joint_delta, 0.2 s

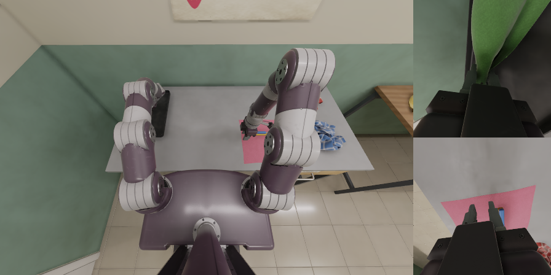R joints 5 31 10 124 1 14 -95, 378 -216 884, 1 0 -100, 100 -1 1, 30. L joints 8 62 15 61 -59 53 33, 571 416 867, 1 69 -73, 0 -73 -69, 26. Torso joints 705. Base. Head 0 62. Camera 8 0 1561, 47 0 -88, 0 -100 0

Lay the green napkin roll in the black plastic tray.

R500500500500500500499500 L495519502487493501511495 B500500500
